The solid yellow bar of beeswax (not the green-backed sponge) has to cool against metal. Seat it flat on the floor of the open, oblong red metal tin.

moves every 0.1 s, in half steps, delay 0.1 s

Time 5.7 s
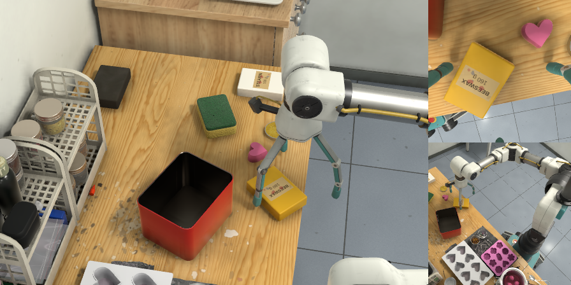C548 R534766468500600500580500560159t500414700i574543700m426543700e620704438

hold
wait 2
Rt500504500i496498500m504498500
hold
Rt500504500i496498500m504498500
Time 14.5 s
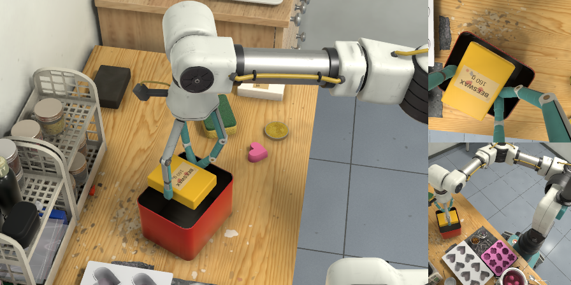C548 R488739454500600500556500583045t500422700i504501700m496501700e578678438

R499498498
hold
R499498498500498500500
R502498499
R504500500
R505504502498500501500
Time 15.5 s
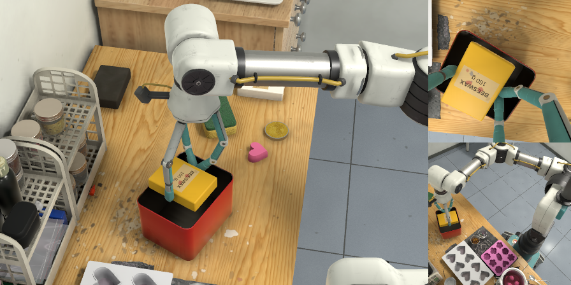C548 R489741454500600500555500583045t500423700i504501700m496501700e579679438

R501524497
R499532498
R499542498e497520499
R499550498e499522498
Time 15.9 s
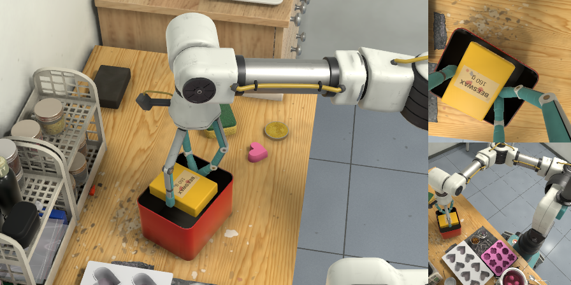C548 R489745454499600500555500583045t500423700i504501700m496501700e579682438

R498556496500498500500e499526498
R501558497
R499556498
R499550498
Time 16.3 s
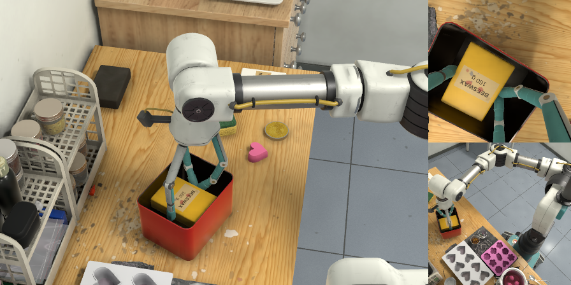C548 R489755454500600500554500584045t500423700i504501700m496501700e579686438

R499542498
R499534498
R499526498
R499516498
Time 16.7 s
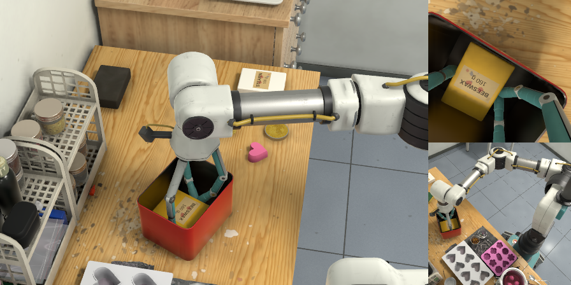C548 R489764454500600500554500584045t500423700i504501700m496501700e579691438

R501510497
R501506497
hold
hold
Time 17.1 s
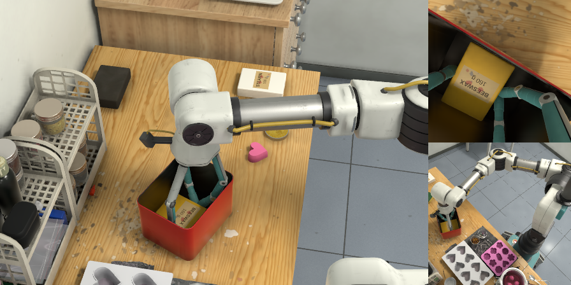C548 R489767454500600500554500584045t500422700i504501700m496501700e579693437

R499500498t500511501i485492493m515492493
Rt500504501i494497498m507497498
Rt500499500i501500500m499500500
Rt500499500i501501500m499501500
Rt500499500i501501500m498501500
Rt500499501i501501500
hold
Rt500499500
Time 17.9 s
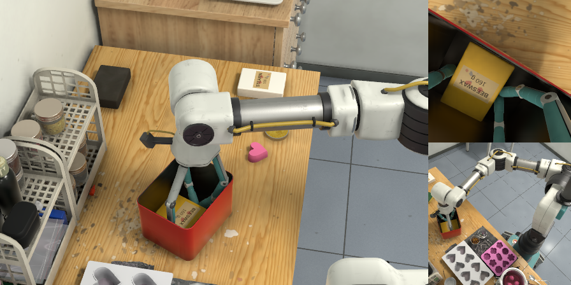C548 R489767454500600500554501584050t500420700i506503700m493503700e579693437

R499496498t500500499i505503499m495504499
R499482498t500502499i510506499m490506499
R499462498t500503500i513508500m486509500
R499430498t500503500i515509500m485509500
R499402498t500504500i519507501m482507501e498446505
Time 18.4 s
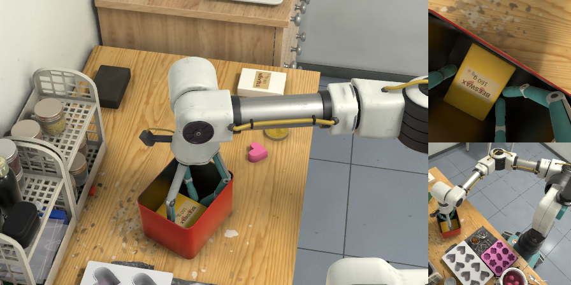C548 R488763454500600500554501584057t500422700i509509699m491510699e579690438

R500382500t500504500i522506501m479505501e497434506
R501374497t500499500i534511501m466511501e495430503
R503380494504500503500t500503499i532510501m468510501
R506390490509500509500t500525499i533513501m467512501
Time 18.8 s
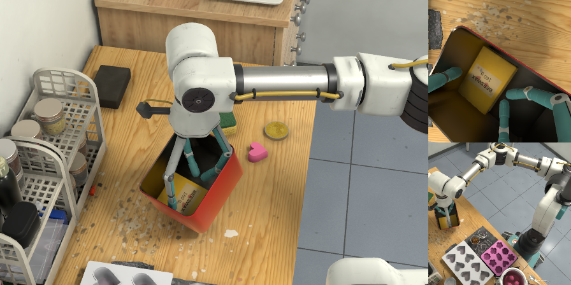C548 R489746454500600500554500584057t500429700i509514698m491515698e579682439

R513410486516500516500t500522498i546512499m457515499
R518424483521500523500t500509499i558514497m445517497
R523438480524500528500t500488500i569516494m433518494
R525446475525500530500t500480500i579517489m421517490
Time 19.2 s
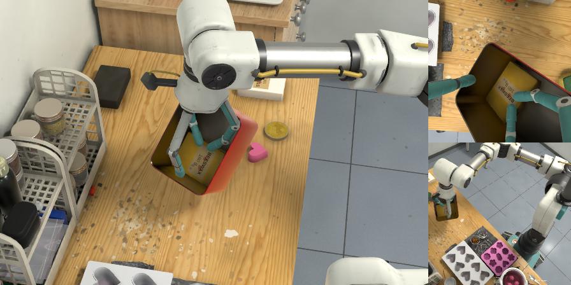C548 R490729453491599508555498584061t500451699i512527700m490530699e586675440

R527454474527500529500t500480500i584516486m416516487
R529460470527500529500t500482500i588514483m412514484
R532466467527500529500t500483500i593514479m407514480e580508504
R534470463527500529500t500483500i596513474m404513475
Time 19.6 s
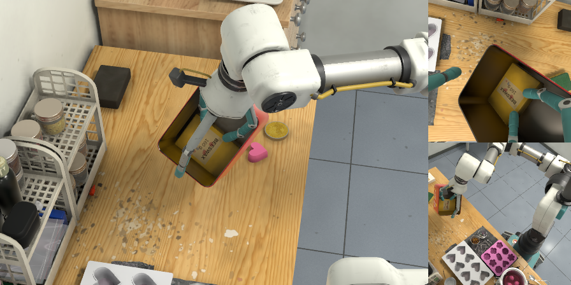C548 R493721450473593525555494583099t500425699i524539705m477541705e601675442

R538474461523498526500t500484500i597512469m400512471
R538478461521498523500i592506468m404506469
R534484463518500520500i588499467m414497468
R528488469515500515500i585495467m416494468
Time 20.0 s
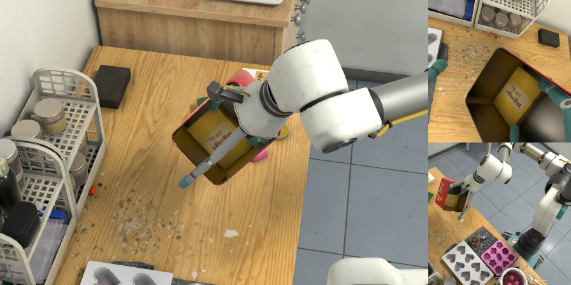C548 R499715445458583538556491582146t500404699i545553708m455557708e614678442

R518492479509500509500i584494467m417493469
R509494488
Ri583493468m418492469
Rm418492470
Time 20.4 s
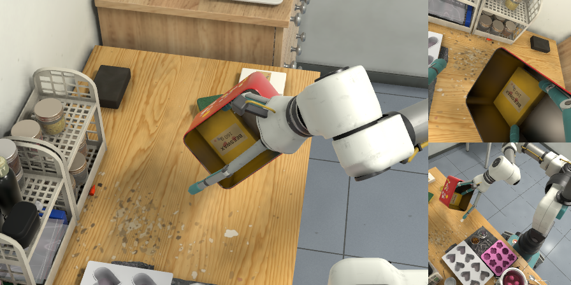C548 R503714441452577543557490582146t500403699i545553708m456556708e620681442

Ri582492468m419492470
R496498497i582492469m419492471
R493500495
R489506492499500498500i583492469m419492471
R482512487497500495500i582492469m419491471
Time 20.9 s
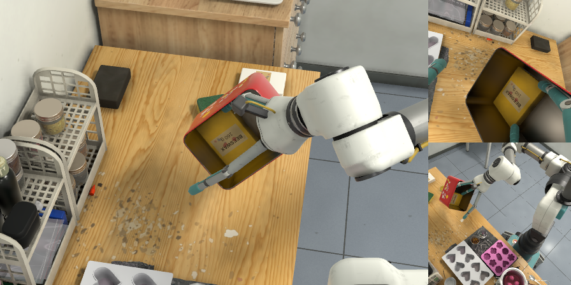C548 R503714441452577543557490582145t500403699i544553708m457556708e619681442

R476518481495500491500i582492470
R466524475493498488500m420491472
R458530473490498485500i582491470
R451534472486498483500i581491470e433490502
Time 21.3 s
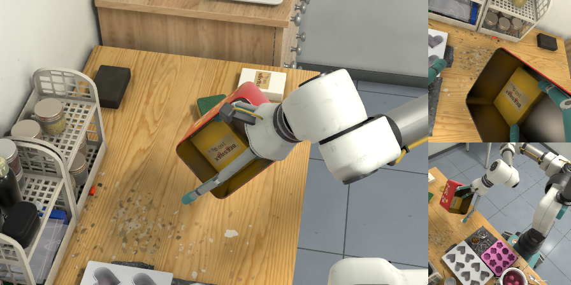C548 R499717438456580540556490582144t500403699i544553708m457555708e613681442

R449534473485498481500
R448532476485498481500i581491471
R451530477484498479500m421490472
R451528481484500479500i581491471m421490473
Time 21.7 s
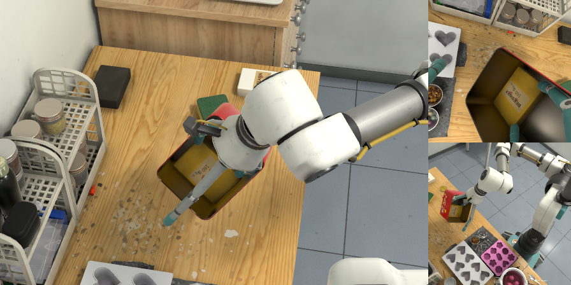C548 R491725433465588531554492584144t500403699i543552708m457555708e600679442

R452526483484498479500
R455526484484498479500i580490471
R456526485484498479500m421490473
R457526487485498481500
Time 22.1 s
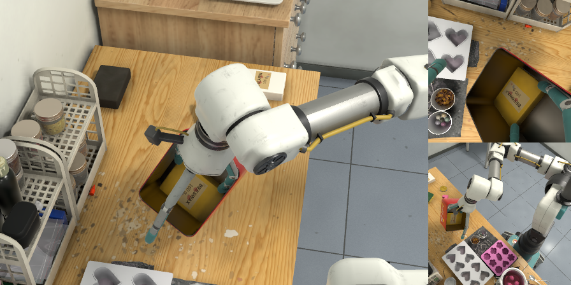C548 R484731430477595521553494585143t500403699i543552708m458555708e587679441

R458528491485498481500
R459528492485498481500
R461530496484500479500
R464528497485500481500
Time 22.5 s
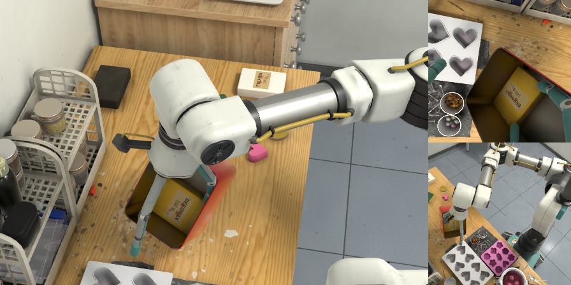C548 R477736428488599510551497586143t500403699i543552708m458555708e574679437

R469528497486500483500m422490473
R476526497491498487500
R483524498495498491500
R492520498497500495500
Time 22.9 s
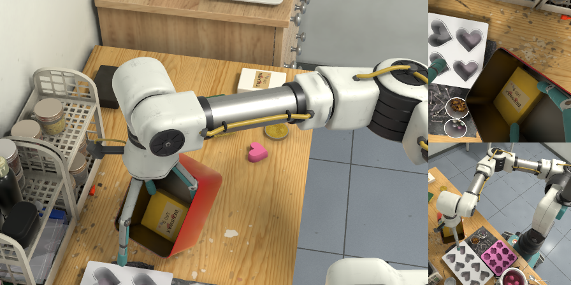C548 R472742427500600501551500586142t500403699i542552708m459554708e563680432

R496516497499500498500
hold
R499502498m420491473
hold
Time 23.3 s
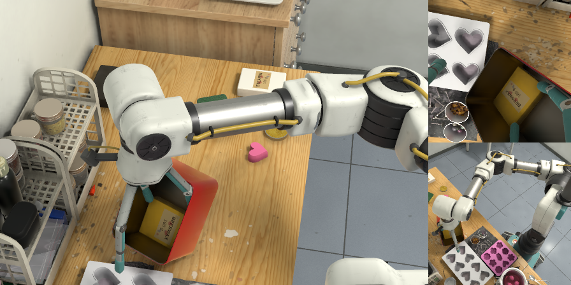C548 R471746427502600499550500586142t500403699i542552708m459554708e561682431

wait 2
R506502499
R507508501502502499500
R507512501m419491473
R504512498
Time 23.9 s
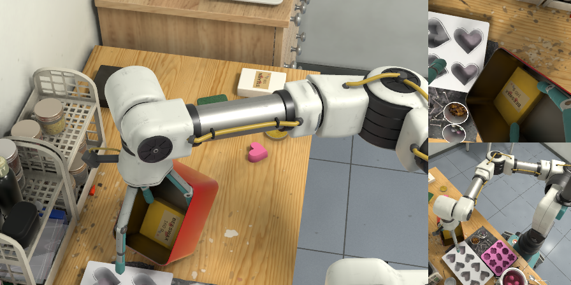C548 R471747427502600499551500586142t500403699i543552708m459554708e562683431

R502510499500500500500
R503506501498500501500
R505500504496500505500
R507498508492500507500e522504511
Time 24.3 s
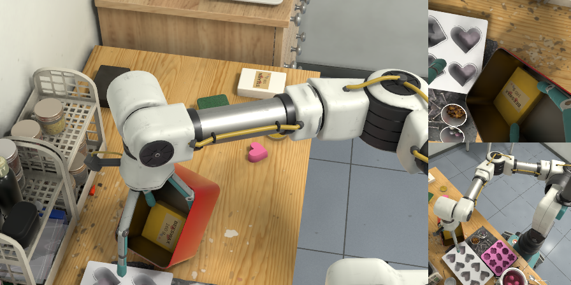C548 R472749427502600499551500586142t500403699i543552708m458555708e562684431

R512498514487500509500
R514496517482500512500
R518496524479500516500
R519498526476500518500m420491473
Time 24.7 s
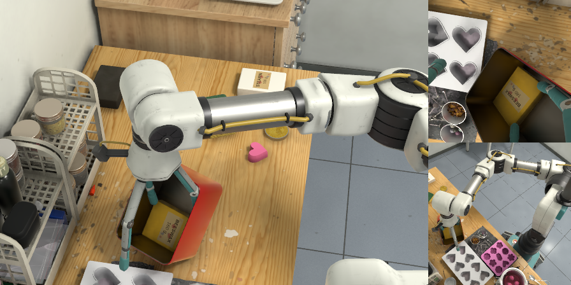C548 R473748429496599490550511586142t500403699i543552708m458555708e569686434

R523498529472500520500
R523500530470500521500m421490473
R524502532470500521500
R522504531470500521500
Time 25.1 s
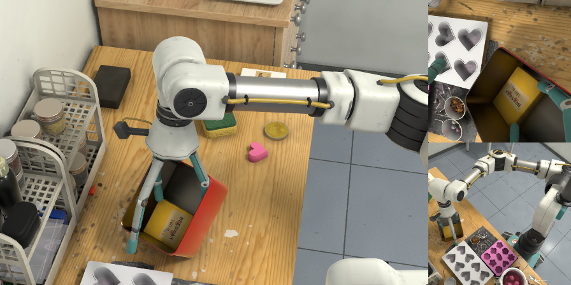C548 R476748433486596475548529583143t500403699i543552708m458555708e576691437

R521506530470500521500
R521508530470500521500m421490473
R521510530470500521500
R519510526472500520500
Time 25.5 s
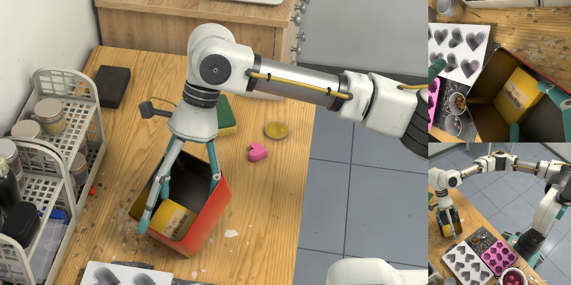C548 R479749438473585455543552574142t500403699i542552708m459554708e585701437

R518512524476500518500
R516512521476500515500
R512510518480500513500
R510510515482500512500
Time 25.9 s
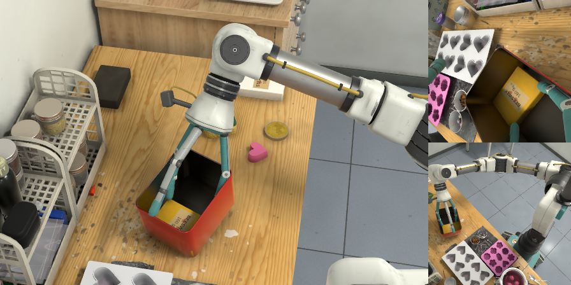C548 R482750441465575444537567565142t500403699i542552708m459555708e587705436

R509508513485500510500
R508506510489500508500
R504504507492500507500
R502502504
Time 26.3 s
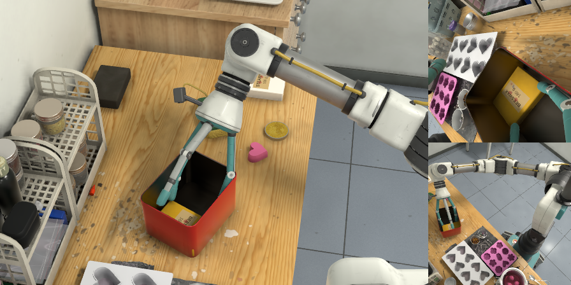C548 R483751444460565436532576557142t500403699i542552708m459555708e587709435

R501502502498500501500
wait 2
Ri582491471
hold
Rt500503500i561491482m439488483
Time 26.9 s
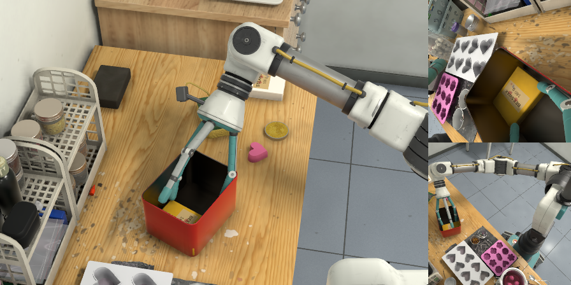C548 R484751444459564435531577556142t500403699i542552708m459555708e586709435

Rt500506500i543492489m456490490
Ri539494491m460491491
Rt500505500i542497492m458494492
Rt500505500i542498492m458497492
Rt500505500m458497492
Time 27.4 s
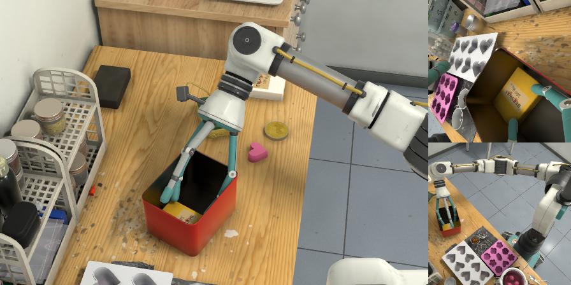C548 R484751445459564435530577556123t500412699i533545708m465547708e587709435

Rt500505500
Rt500505500i542498492
Rt500505500m458498492
Rt500505500i542498493m458498492
Rt500505500i540498494m458498493
Rt500505500i536495494m458498493
Rt500505500i532493494m458498493
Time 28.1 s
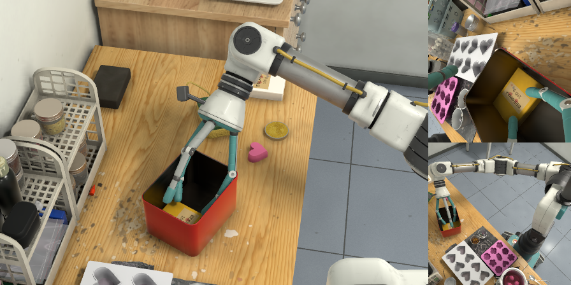C548 R484751445459564435530577557103t500424699i523538704m469544707e587709435

Rt500505500i530493495
Rt500505500i529493496m459498493
Rt500505500i526496498m463499493
Rt500505500i523496499m466498494
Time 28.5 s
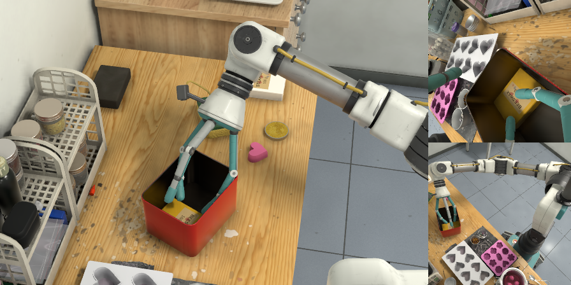C548 R484751445458564436530576557087t500430699i514525699m468539706e587708435

Rt500505500i520495500m469498494
Rt500505500i516493501m474496494
Rt500505500i512496502m480494495
Rt500505500i509495502m484494496
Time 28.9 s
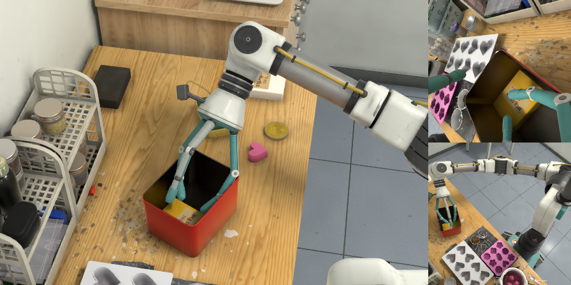C548 R483751445458564436529576557072t500436699i509514697m467532702e587709435

Rt500505500i505495502m489494497
Rt500505500i503495502m494494498
Rt500505500i502497502m499494499
Rt500505500i501498502m502494500
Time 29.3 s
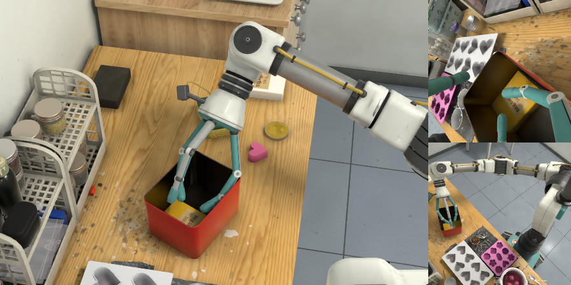C548 R484751445459564435530577557058t500443699i507506698m468523699e587709435

Rt500505500i499498501m503495500
Rt500505500i497498501m503496500
Rt500505500i496498500m504497500
Rt500505500i496498500m504497500
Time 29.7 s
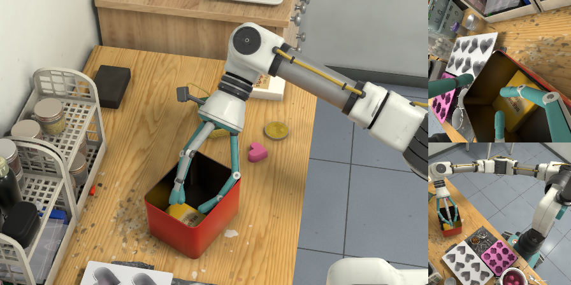C548 R484752445459564435530577556048t500449699i506503700m471517699e586709435

Rt500505500i497498500m504498500
Rt500505500m504498500
Rt500505500m504498500
Rt500505500m504498500
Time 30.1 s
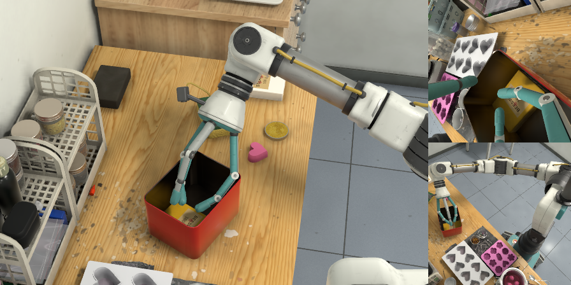C548 R484752445459563435530577556036t500456699i502501700m477514699e586709435

Rt500505500m504498500
Rt500505500m504498500
Rt500505500m504497500
Rt500505500m504497500
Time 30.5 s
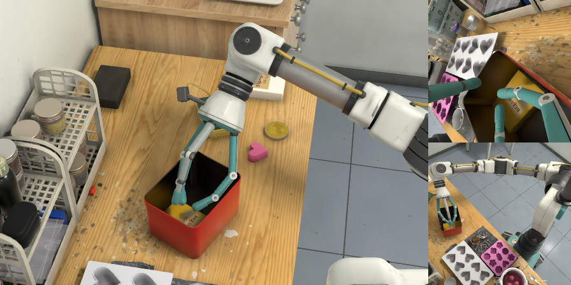C548 R484752445459563435530577556029t500462699i502501700m481511699e586709435

Rt500505500m504498500
Rt500505500m504498500
Rt500505500m504498500
Rt500505500m504498500
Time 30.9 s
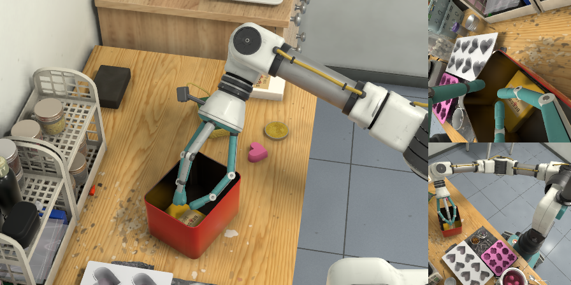C548 R484752445459563435530577556021t500468700i502501700m486508699e586709435

Rt500505500m504498500
Rt500505500m504498500
Rt500505500m504498500
Rt500505500m504497500
